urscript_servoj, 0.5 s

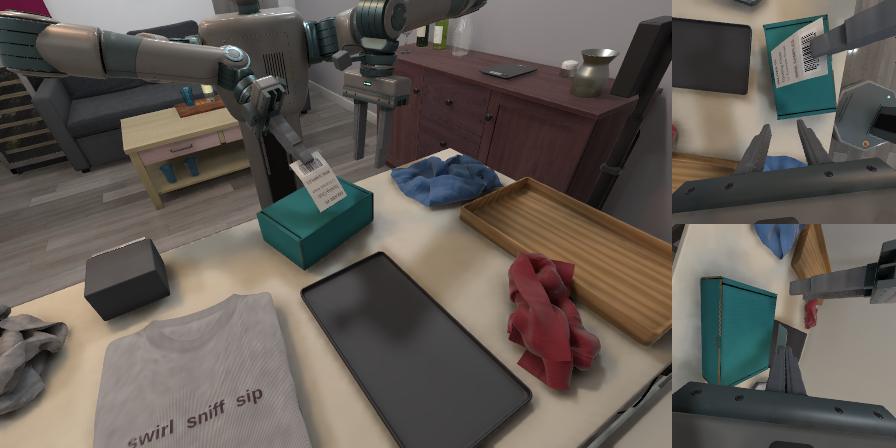R joints 109 26 -105 128 -138 63 1, 623 35 182, 71 41 -58, 50 29 82, 0. L joints 112 38 -104 100 -73 80 0, 625 171 160, 7 -12 -99, -86 -50 0, 48. Torso joints 578. Base. Camera 1243 -39 504, -77 15 -62, 25 96 -7
servoj([1.9109, 0.4544, -1.8386, 2.2279, -2.4107, 1.1002, 0.0097]) # right
rq_move(255) # right
servoj([1.9622, 0.6573, -1.8081, 1.7368, -1.2671, 1.3884, -0.0066]) # left
rq_move(159) # left
set_torso([0.578])
set_base([0.000, 0.000, 0.0000])

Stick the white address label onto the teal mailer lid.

servoj([1.8452, 0.4604, -1.8565, 2.2651, -2.4997, 1.1369, 0.0433]) # right
rq_move(252) # right
servoj([1.9297, 0.4962, -1.8127, 1.5810, -1.2578, 1.4268, -0.0071]) # left
rq_move(219) # left
set_base([0.000, 0.000, 0.0002])
